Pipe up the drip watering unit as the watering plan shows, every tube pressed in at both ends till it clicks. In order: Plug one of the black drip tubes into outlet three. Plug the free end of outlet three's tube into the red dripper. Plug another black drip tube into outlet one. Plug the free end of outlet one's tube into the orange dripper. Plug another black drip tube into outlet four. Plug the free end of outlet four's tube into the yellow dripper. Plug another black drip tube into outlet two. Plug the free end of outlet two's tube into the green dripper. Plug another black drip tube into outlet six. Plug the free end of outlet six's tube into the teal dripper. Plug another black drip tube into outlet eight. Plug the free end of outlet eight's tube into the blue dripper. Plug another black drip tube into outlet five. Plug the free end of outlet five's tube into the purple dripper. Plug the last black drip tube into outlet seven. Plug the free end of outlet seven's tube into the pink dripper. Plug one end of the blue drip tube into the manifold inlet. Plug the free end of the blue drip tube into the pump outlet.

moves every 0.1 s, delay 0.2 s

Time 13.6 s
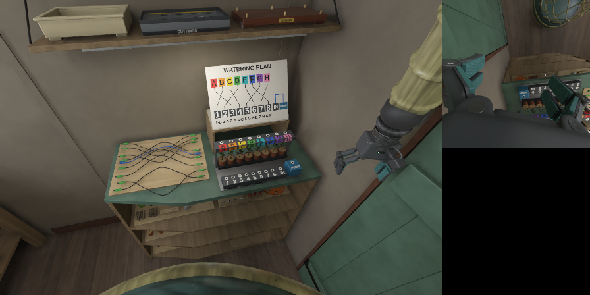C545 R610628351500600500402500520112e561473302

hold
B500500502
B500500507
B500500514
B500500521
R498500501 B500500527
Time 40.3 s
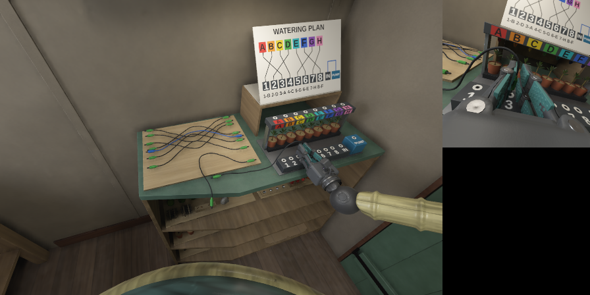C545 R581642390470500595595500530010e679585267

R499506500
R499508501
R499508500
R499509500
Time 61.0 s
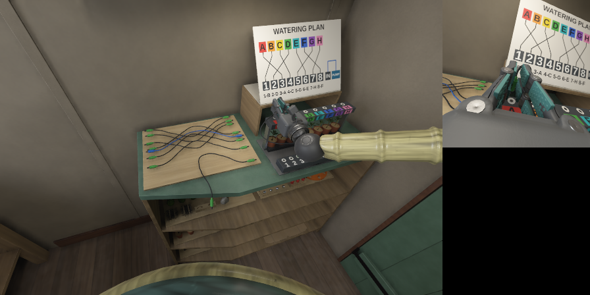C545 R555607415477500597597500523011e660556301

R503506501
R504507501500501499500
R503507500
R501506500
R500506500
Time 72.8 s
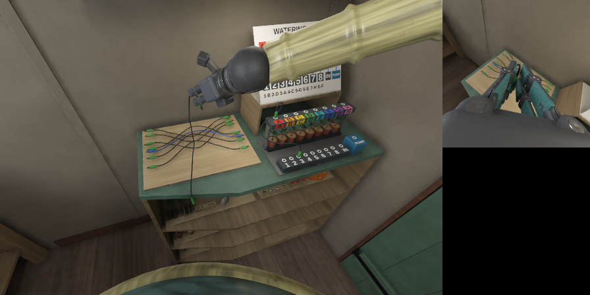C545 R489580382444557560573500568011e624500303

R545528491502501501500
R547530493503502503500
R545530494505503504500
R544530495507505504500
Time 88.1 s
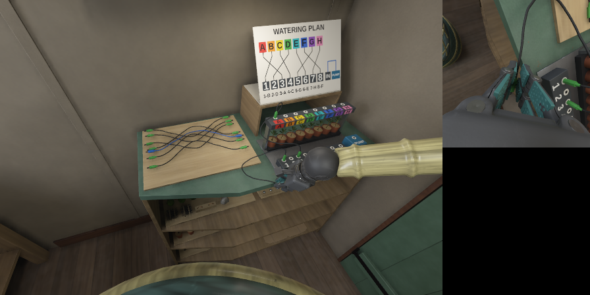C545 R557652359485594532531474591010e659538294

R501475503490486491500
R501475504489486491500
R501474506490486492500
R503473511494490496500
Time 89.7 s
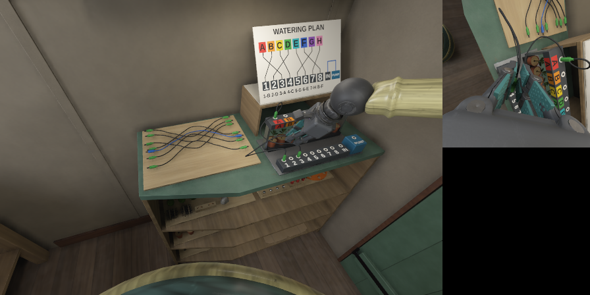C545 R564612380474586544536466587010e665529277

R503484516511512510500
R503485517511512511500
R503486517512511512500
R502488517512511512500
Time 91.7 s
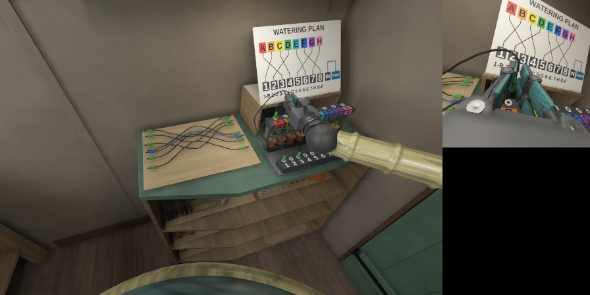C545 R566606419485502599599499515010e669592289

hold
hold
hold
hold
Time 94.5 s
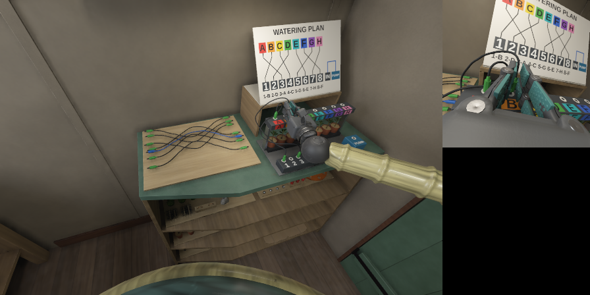C545 R567612419486499599599500514010e669597288

hold
R500504500
R500505500
R500505500
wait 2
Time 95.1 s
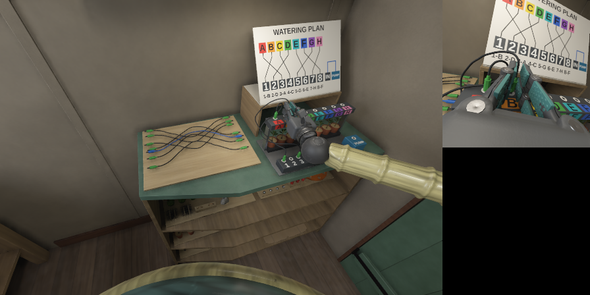C545 R567613419486499599599500514010e669598288

R500506501
R500509501
R500510501
R500511501
hold
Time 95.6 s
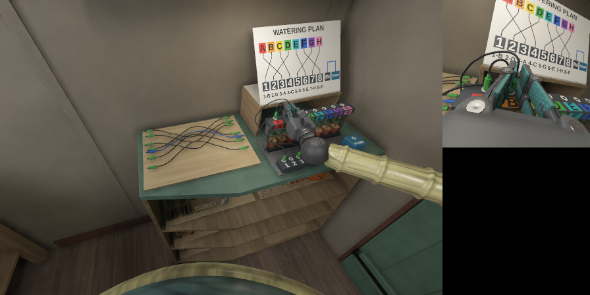C545 R567614420486498599599500514010e669599289

hold
R499503500
R499499500
R499498500
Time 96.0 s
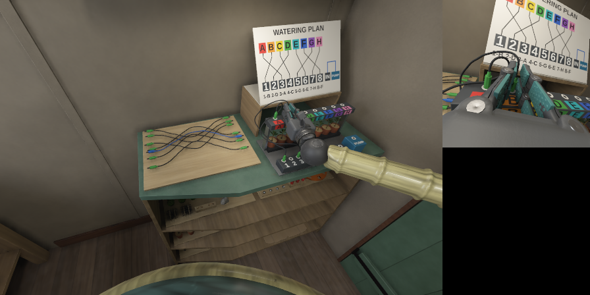C545 R567614419486499599599500514010e669599288

hold
R499498499
hold
R499498499500500500511
R499499499
hold
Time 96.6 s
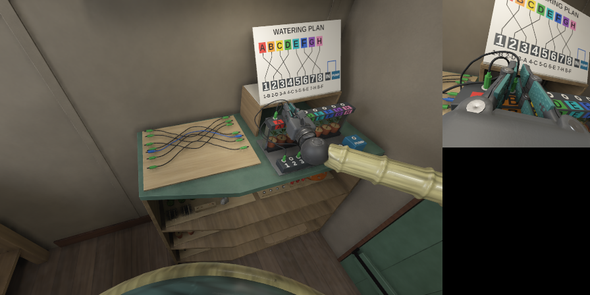C545 R567614419486500599599500514011e669598288

hold
hold
hold
hold
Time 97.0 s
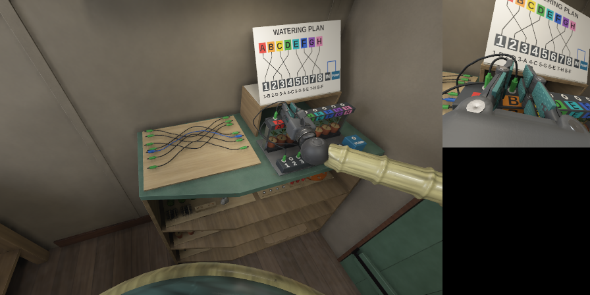C545 R567614419486500599599500514021e669598288

R501498484498498496500
R502495468495497492500
R499488460493495489500
R493483459491493486500
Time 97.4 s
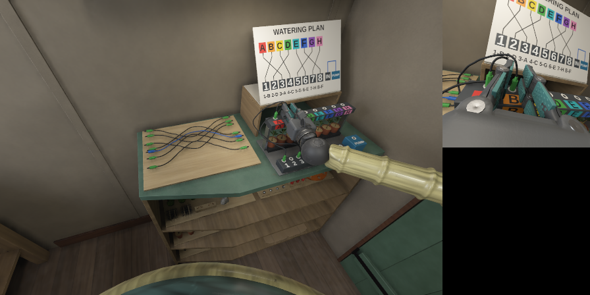C545 R568613412484504599599495516021e672594283

R489481462490492485500
R486480465490492485500
R484482468489492486500e502461491
R482485471489492486500
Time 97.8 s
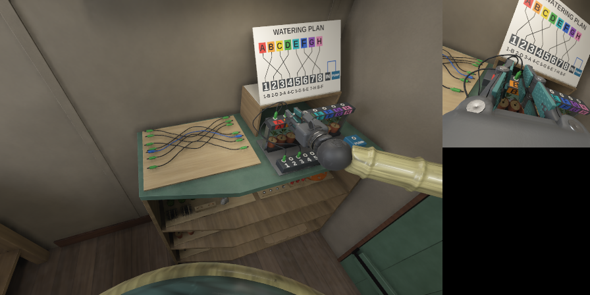C545 R564606396477521595593477528021e677577275

R477489474489491485500
R473492477490490485500
R469497480490490486500
R465502483489490487500
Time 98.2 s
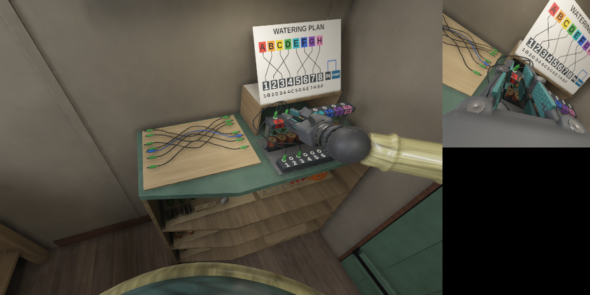C545 R556601385472538588584465542021e675560275

R463506486489490486500
R461509488490490486500e472464535
R460510490490490487500e469466536
R462513493490490487504e465467536
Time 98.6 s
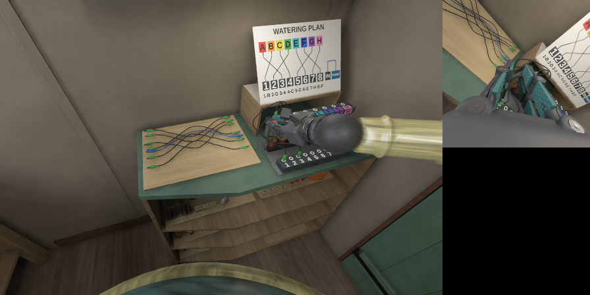C545 R539603377469558575566456561021e665544288

R466515497490489487500e463469534
R468517501489489488509
R471520507489489489500
R475523511490488489508
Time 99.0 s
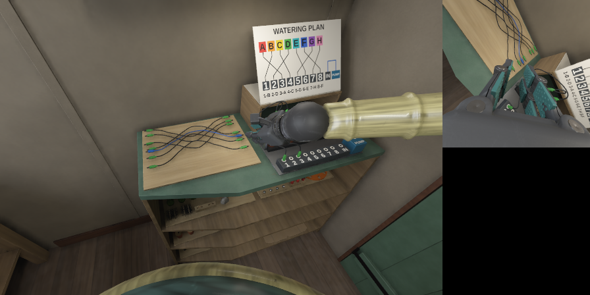C545 R526609376471572563548455575029e649531303

R479525516490488489500
R482526520490488489508
R484528523490487490500e465505531
R485529525490487490508e468512531
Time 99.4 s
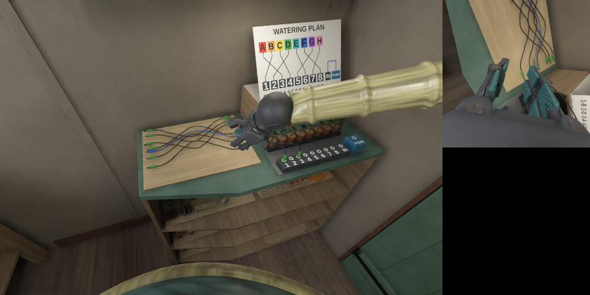C545 R516620381475585545527461588043e632526317

R487529525490487490500e467515530
R488528525491488490505e467518529
R492527525491488490500
R499527525490487490503
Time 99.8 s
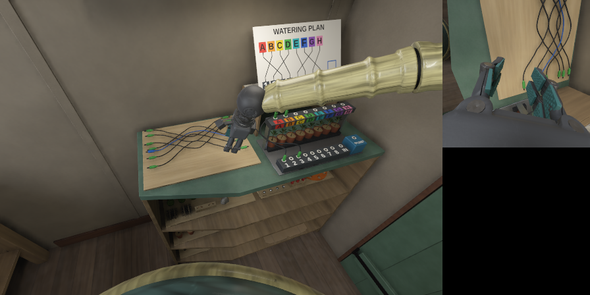C545 R510632392482595527503473596059e618532330

R510525526490487491500
R519521525491488492500
R524516521493490493500
R524511517494492494500
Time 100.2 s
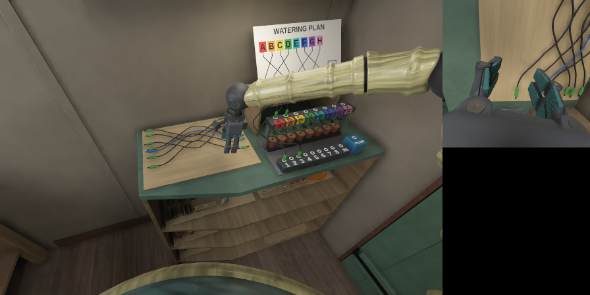C545 R512643404492599509482489598065e610542339

R518507511496494496500
R511504506498496498500
R505502503
R501500501500500499500
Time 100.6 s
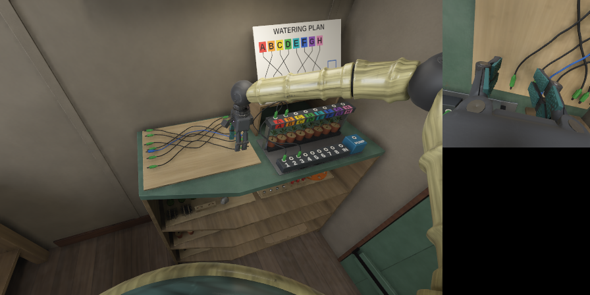C545 R521648411499600500470500595065e609547341

R500500500
hold
hold
R501505500500501500476
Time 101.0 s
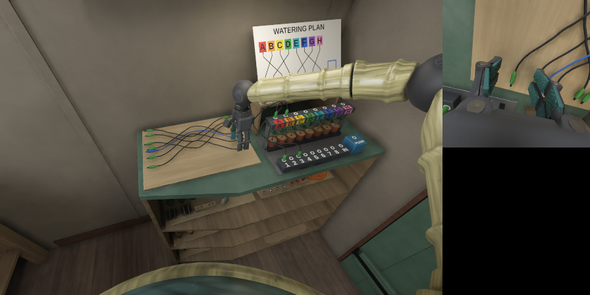C545 R522648411500600500470500595065e609547341

R501510500500501500466
R501514500500501500500
R501514500
R501510500
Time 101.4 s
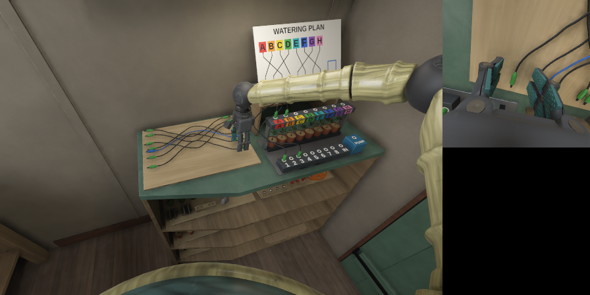C545 R522651411500600500470500596036e609549341

R500506500
R500504500
hold
R500501500
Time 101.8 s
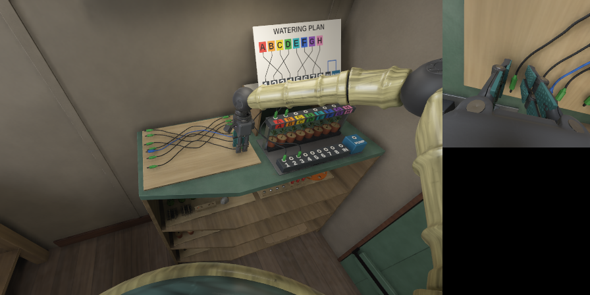C545 R522656411500600500471500596031e608551342

R500501500500500500470
hold
hold
hold
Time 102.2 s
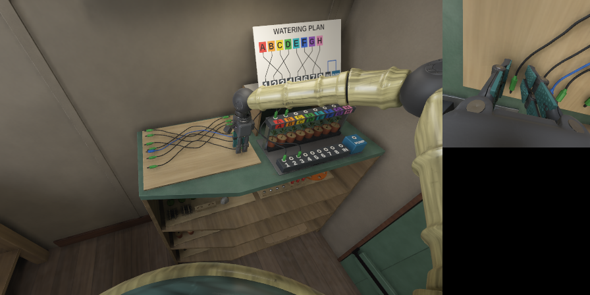C545 R522656411500600500471500596021e608551342

hold
hold
hold
hold
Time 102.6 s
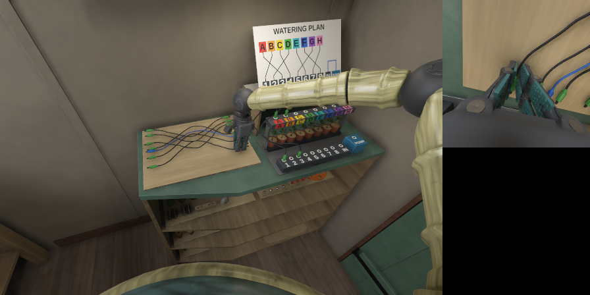C545 R522656411500600500471500596011e608551342

R495485499501503502500
R490469497503506505500
R487459496504510508500
R486459495504513510500
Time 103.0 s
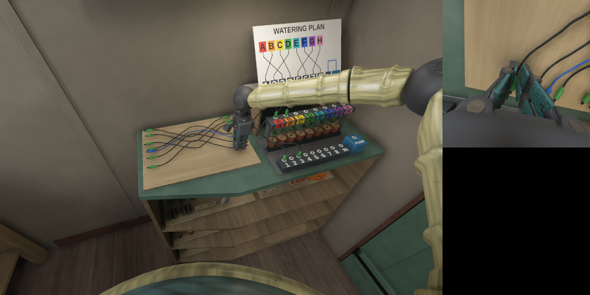C545 R519647410495600503477496597011e610547340

R486463496505513512500
R486467496505513513500
R487467496504514513500
R488468496504514512500
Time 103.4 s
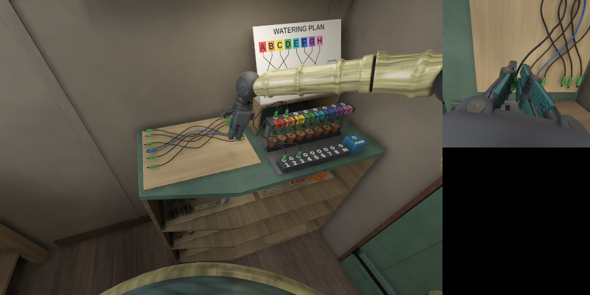C545 R514633409481597512496487599011e617540334

R488469497505514513500
R488469496505513513500
R488470495504513513500
R488469496504513513500
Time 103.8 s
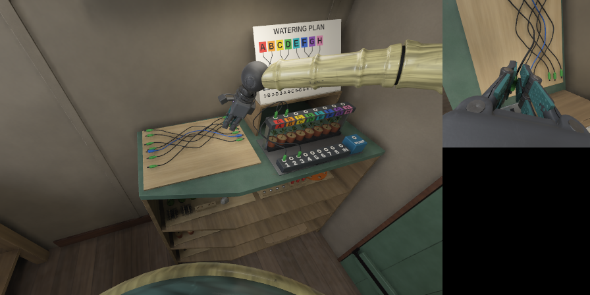C545 R508618407465590526523482596011e623535328

R487469496504513514500
R488469495503513514500
R489469495503512514500
R489469495504512514500
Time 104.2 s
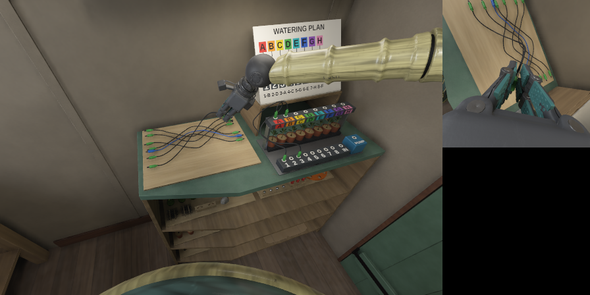C545 R503604405454580538545484588011e628529322

R489471494503512514500
R492472493503512514500
R498474491503512514500
R507479488503512514500e521504485
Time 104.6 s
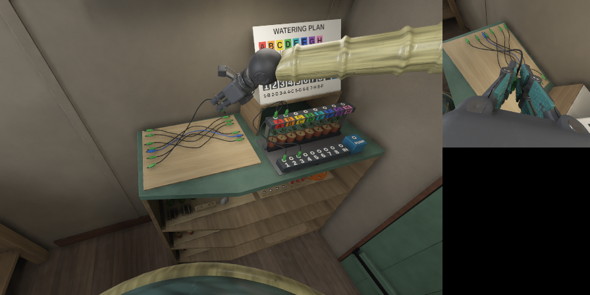C545 R499593402447569549561490579011e630522316

R523491482502510512500e536519480
R538504478502507508500
R545515477501503504500
R546521478
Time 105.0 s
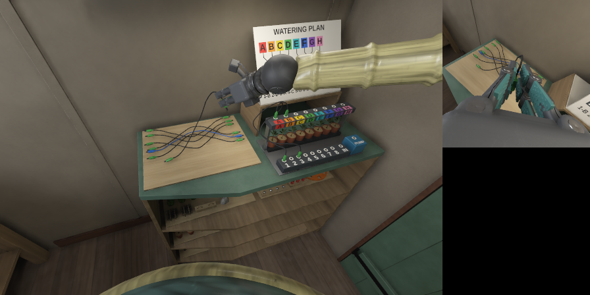C545 R508589395445558560573499569011e644528307

R545523479500501500500
R545524481501502501500
R547525484503503502500
R548526488505505502500e537546460
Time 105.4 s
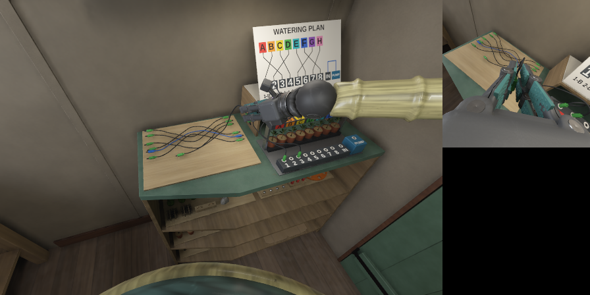C545 R528598386445556562574500567011e661538291

R547526492507507503500e534555460
R546526495510509505500e529551459
R544525497511510506500e522543461
R541525498511511506500e518541464
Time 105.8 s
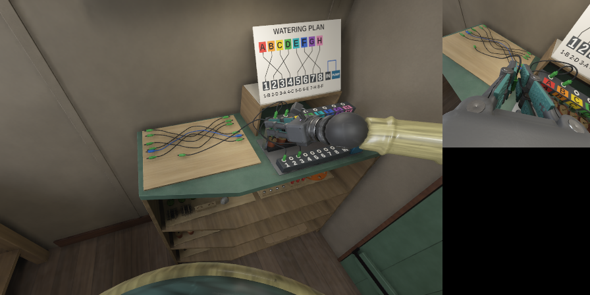C545 R549609381448546573581497559011e675559273

R540525498512511506500e514539466
R541524499512511506500e512537466
R541524499512511506500
R540524501512511505500e506523477
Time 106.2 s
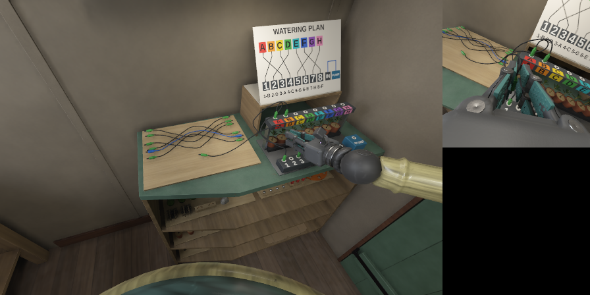C545 R569621381459526588590496543011e682575258

R538524505511510505500e502511488
R530523511510509505500e500516498
R524522516509508505500e498521506
R516519521508507504500
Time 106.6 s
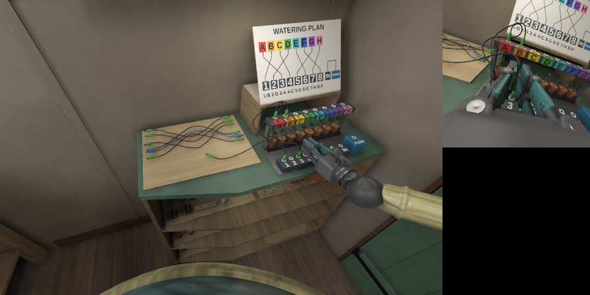C545 R583630383470511595595498531011e684584251

R508516522506505503500
R503510516503504501500
R501505509502503500500
R501502504
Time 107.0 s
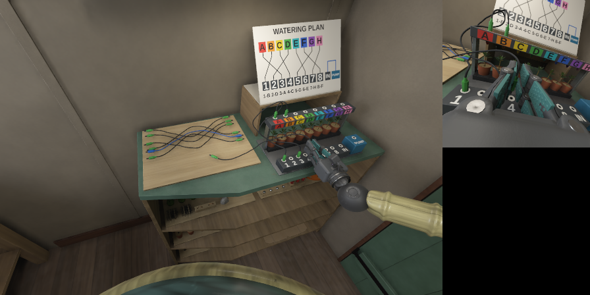C545 R588637391477501597597500523011e682591258

hold
hold
hold
hold
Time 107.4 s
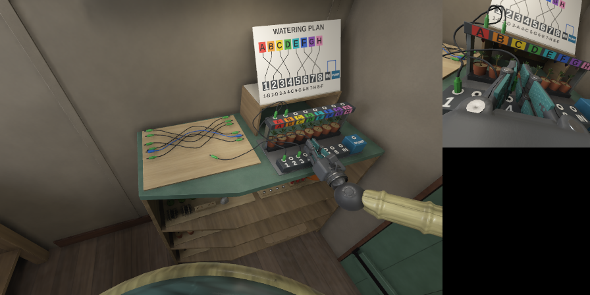C545 R588638392478500598598500522011e681591259

hold
R500505501500499501500
R501510501
R501510501
R500506500
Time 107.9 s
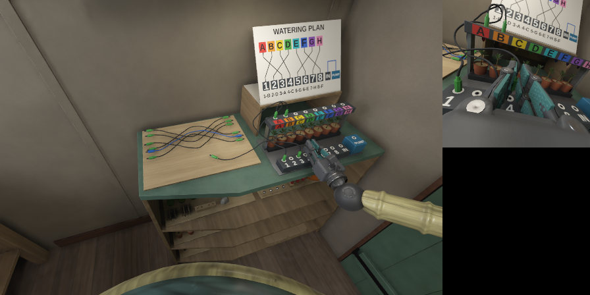C545 R589641392477500597597501523011e681592260

R499505500
R499505500
R499506500
R499507500
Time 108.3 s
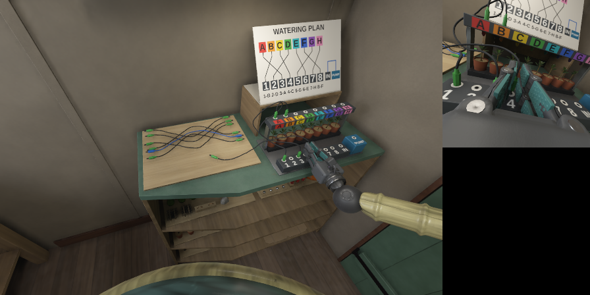C545 R589643393477500597597500523011e681593260

R499508500
R499508500
R499509500
R499510500
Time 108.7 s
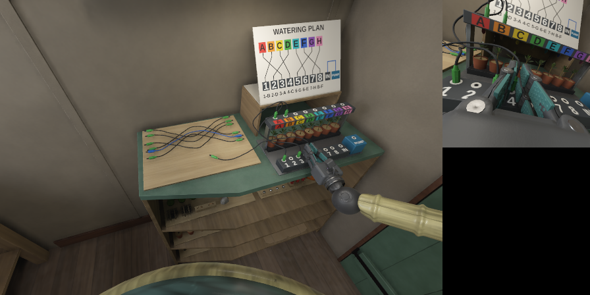C545 R589644393477498597597500523011e681595261

hold
hold
R498502500
R498499499
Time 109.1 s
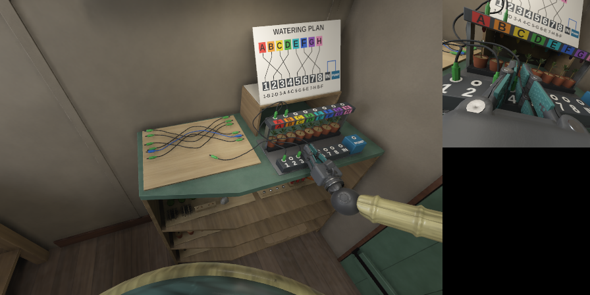C545 R589645393478498597597500522011e680595262

R498498499
hold
R498498499
hold
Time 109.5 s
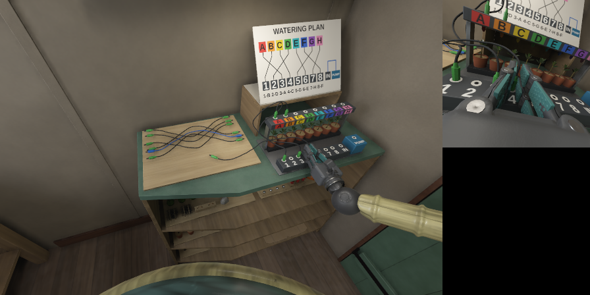C545 R589645393478500597597500522011e680594261

R498498499500500500511
hold
R498499499
hold
hold
